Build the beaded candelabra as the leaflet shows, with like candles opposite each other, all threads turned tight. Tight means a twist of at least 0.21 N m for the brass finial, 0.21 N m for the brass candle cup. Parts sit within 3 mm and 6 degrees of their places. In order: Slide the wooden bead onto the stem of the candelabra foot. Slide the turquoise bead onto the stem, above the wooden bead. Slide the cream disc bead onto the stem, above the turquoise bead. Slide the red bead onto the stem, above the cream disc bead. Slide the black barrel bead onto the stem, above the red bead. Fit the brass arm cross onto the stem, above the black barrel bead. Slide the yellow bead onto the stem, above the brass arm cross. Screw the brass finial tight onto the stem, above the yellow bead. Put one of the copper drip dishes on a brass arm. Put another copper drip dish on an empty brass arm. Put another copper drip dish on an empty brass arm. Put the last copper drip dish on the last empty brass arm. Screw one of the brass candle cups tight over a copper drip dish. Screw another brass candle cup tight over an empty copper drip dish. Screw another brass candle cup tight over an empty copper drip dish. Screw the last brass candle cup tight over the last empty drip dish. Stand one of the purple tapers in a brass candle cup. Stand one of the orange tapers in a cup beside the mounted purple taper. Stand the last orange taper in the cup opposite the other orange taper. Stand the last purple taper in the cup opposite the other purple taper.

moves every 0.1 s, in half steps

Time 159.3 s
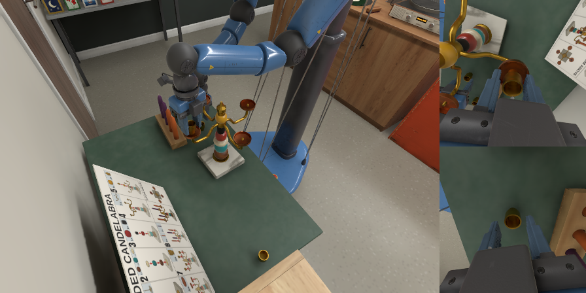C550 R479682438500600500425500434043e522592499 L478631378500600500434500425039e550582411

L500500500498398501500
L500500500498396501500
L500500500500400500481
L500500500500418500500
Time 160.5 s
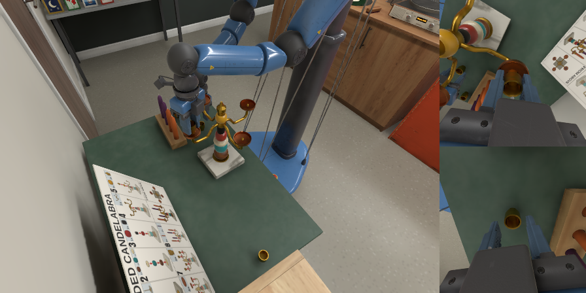C550 R479682438500600500425500434043e522592499 L478631378500600500432500427029e550582411

L501498502500604500500
L501498502500604500500
L501498502500602500500
L501498502500602500500
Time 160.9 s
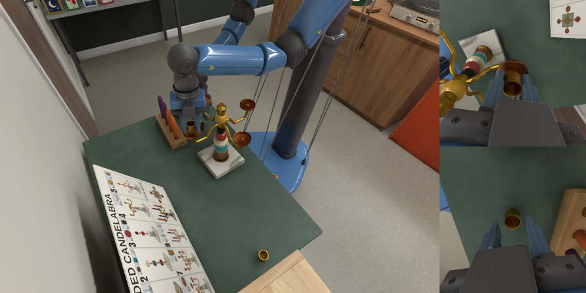C550 R479682438500600500425500434043e522592499 L478631378500600500400500496029e550582411

L501498502500604500500
L503498500500604500500
L503498500500604500500
L503498500500604500500
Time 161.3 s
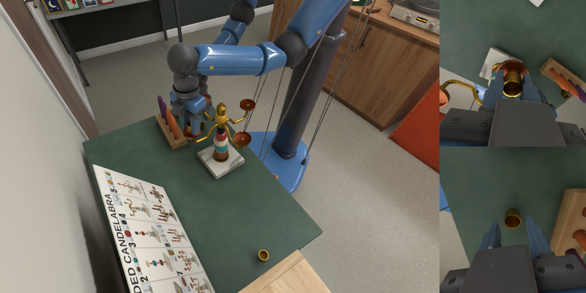C550 R479682438500600500425500434043e522592499 L478631378500600500427500568029e550582411

L503498500500602500500
L503498500500602500500
L503498500500604500500
L503498500500604500500
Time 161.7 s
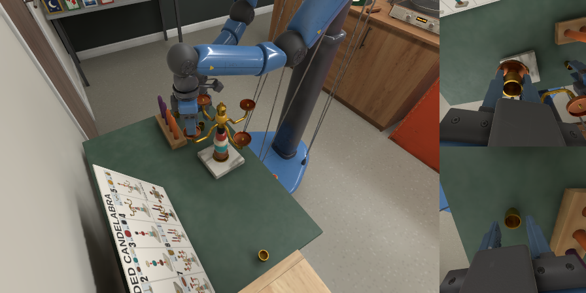C550 R479682438500600500425500434043e522592499 L478631378500600500497500600029e550582411

L503498500500604500500
L503498500500604500500
L503498500500602500500
L503498500500602500500
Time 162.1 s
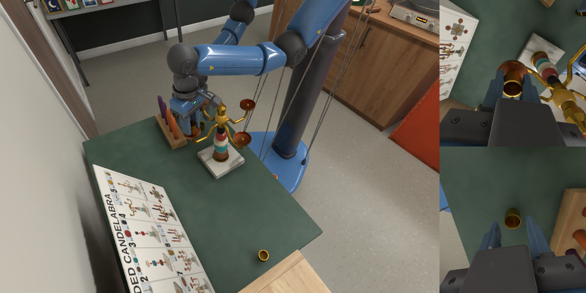C550 R479682438500600500425500434043e522592499 L478631378500600500568500573029e550582411

L503498500500604500500
L503498500500604500500
L503498500500604500500
L503498500500604500500
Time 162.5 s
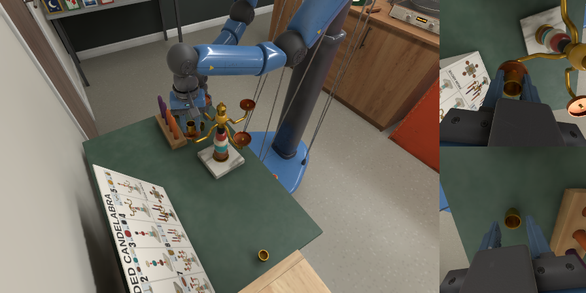C550 R479682438500600500425500434043e522592499 L478631378500600500600500502029e550582411

L503498500500602500500
L502498499500602500500
L502498499500600500500
L502498499500584500500
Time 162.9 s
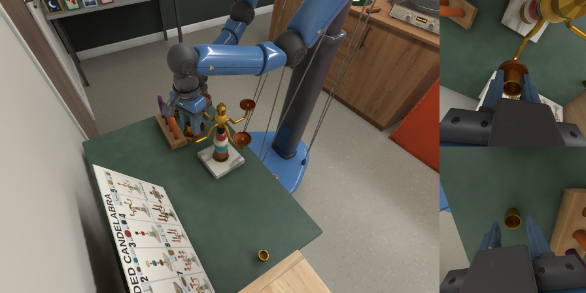C550 R479682438500600500425500434043e522592499 L478631378500600500575500433029e550582411

L502498499500562500500
L502498499500534500500
hold
hold
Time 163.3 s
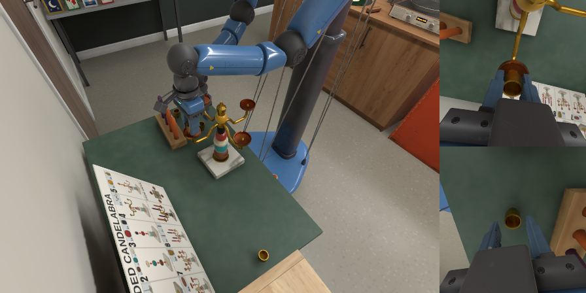C550 R479682438500600500425500434043e522592499 L478631378500600500559500419029e550582411

L501498502500480500510
L501498502500456500500
L500498500500430500500
L500498500500408500500
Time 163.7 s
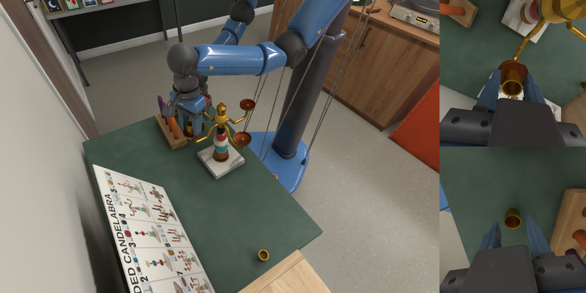C550 R479682438500600500425500434043e522592499 L478631378500600500586500449039e550582411

L501500502500400500500
L501500502500398500500
L500500500500396500500
L500500500500396500500
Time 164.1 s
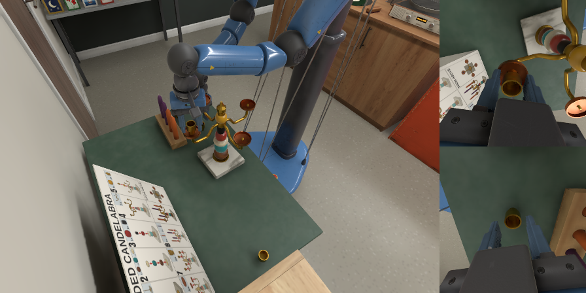C550 R479682438500600500425500434043e522592499 L478631378500600500597500524039e550582411

L500500500500396500500
L500498500500396500500
L500498500500398500500
L500500500500398500500
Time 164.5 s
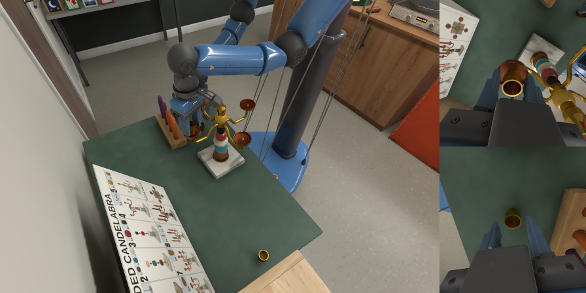C550 R479681438500600500425500434043e522592499 L478631378500600500551500586039e550582411

L501500502500396500500
L501498502500396500500
L500498500500396500500
L500500500500396500500
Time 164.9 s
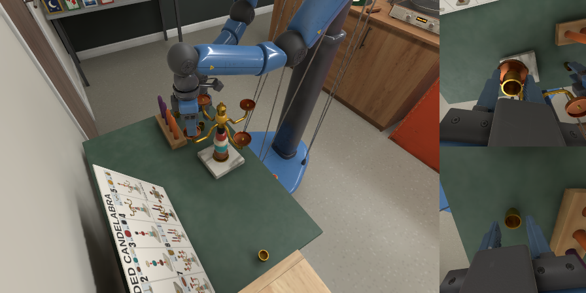C550 R479682438500600500425500434043e522592499 L478631378500600500475500597039e550582411

L500500500500398500500
L500500500500398500500
L500500500500396500500
L500498500500396500500
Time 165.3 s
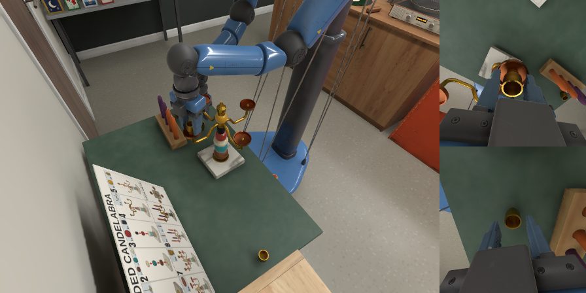C550 R479682438500600500425500434043e522592499 L478631378500600500414500550039e550582411

L500498500500396500500
L501500502500398500500
L503500500500398500500
L500500500500396500500
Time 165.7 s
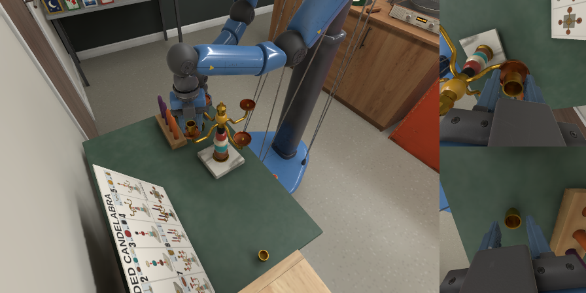C550 R479682438500600500425500434043e522592499 L478631378501600500403501475039e550582411

L500498500498396501500
L500498500498396501500
L500500500500396500500
L500500500501396502500
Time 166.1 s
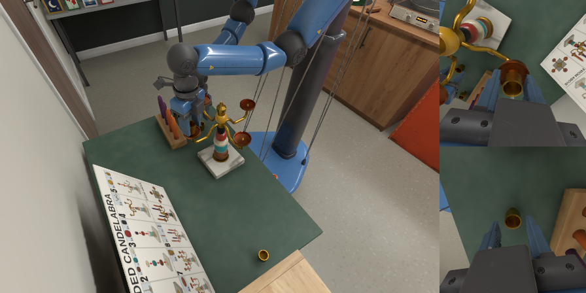C550 R479681438500600500425500434043e522592499 L478631378500600500450500413039e550582411

L500500500500398500500
L501500502500402500480
L501498502500418500500
L500498500500442500500
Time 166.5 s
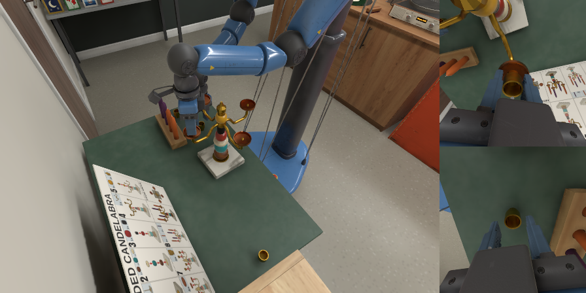C550 R479682438500600500425500434043e522592499 L478631378500600500515500401029e550582411

L500498500500486500500
L500500500500530500500
L500500500500568500500
L500500500500592500500
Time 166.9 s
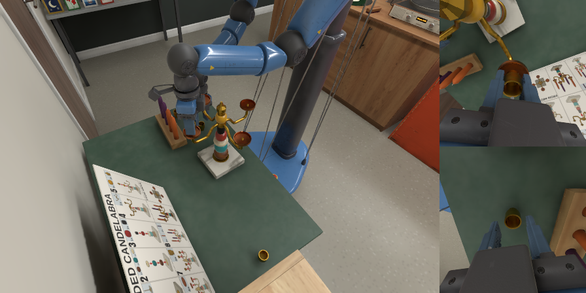C550 R479681438500600500425500434043e522592499 L478631378500600500484500401029e550582411

L500500500500602500500
L500500500500604500500
L501500502500602500500
L501500502500602500500
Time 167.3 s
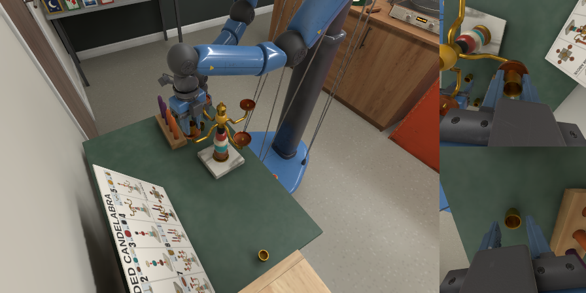C550 R479682438500600500425500434043e522592499 L478631378500600500419500441029e550582411

L501500502500604500500
L501500502500604500500
L501500502500604500500
L501500502500604500500
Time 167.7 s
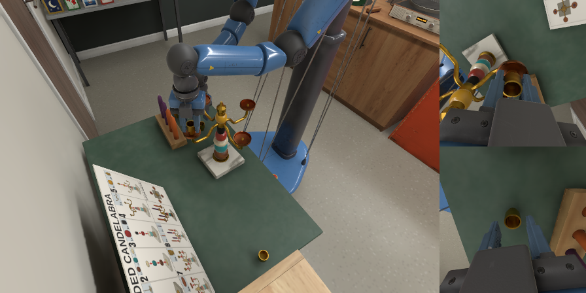C550 R479682438500600500425500434043e522592499 L478631378500600500401500516029e550582411

L501500502500604500500
L502500503500602500500
L502500503500602500500
L504500502500604500500
